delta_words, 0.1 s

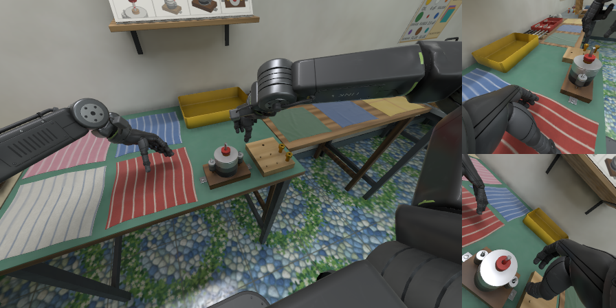R 35 310 391, 0 100 0, -35 0 94, 32, tips 13 17 105, 20 62 106, 5 61 105, -9 34 55, -18 33 50. L -213 383 354, 39 83 -41, -35 -28 -90, 81, tips 13 10 103, 18 -89 104, 3 -90 105, -11 -90 102, -24 -88 86. Base. Head -20 45. Camera 468, 0 71 71, 100 0 0

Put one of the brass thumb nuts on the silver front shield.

R right 22 down 7 away 9 cw 3 close 1t500501500i500499500m500500500r500500499l500500500 L right 0 B500500500 E500500
